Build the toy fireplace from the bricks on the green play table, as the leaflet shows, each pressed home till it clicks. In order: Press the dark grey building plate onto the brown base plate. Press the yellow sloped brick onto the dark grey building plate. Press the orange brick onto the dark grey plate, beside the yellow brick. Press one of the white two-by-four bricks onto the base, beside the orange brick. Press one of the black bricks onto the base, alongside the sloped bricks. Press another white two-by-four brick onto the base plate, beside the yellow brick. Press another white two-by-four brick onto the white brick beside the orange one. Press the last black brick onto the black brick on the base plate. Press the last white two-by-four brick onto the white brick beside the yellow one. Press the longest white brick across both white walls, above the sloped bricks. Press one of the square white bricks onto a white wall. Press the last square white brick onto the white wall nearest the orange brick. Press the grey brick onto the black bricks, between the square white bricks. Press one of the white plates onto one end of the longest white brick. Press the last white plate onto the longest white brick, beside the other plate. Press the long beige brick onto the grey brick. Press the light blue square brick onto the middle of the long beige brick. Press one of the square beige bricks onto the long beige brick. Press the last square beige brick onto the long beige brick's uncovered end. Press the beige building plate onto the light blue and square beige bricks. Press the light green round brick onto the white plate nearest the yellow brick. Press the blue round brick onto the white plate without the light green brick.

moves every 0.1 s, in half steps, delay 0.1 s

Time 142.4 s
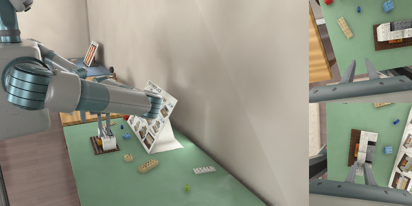C520 R436652547500600500594500535024e493587484 L397651592500600500535500406037e325554625

R506500495
R504500499
R500502503
R499510501
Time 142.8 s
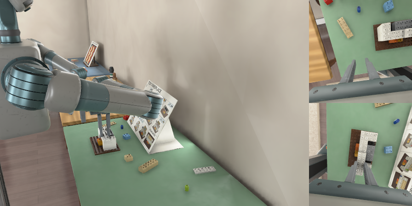C520 R437652547500600500594500535024e493587483 L397651592500600500535500407037e325554625

R499520499
R499530496
R499536496
R499536496
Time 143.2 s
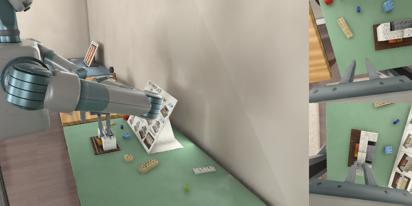C520 R437653547500600501594499535025e493588483 L397651592500600500535500406037e325554625

hold
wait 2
R499514496
R499500496
R499496496
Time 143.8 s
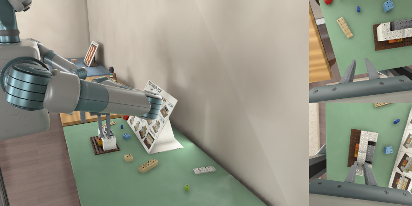C520 R437653547500600500594499535024e493588483 L397651592500600500535500406037e326554625

R499496496499502501513
hold
hold
R500496497500500500500
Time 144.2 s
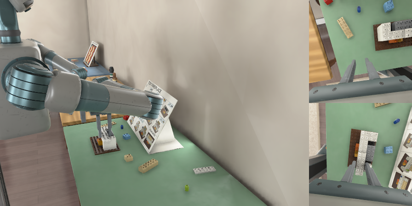C520 R437653547500600500594500535037e493588483 L397651592500600500535500406037e325554625

R499496499
R499486499
R499476499
R500472497
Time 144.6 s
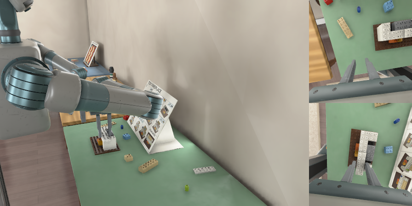C520 R437652547500600500594500535037e493587483 L397651592500600500535500406037e325554625

R500472497
hold
hold
hold
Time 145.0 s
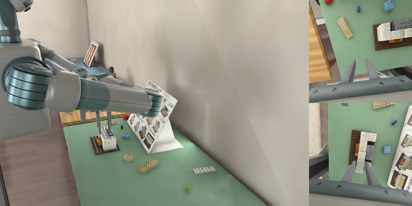C520 R437648547500600500594500535037e494585484 L397651592500600500535500406037e325554625

hold
hold
B502504502
B507515507
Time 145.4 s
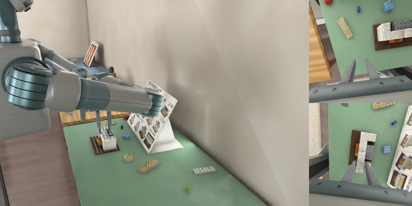C520 R437648547500600500594500535037e493585485 L397651593500600500536500407037e325554626

B513530514
B518541519
B520545521
B518542520
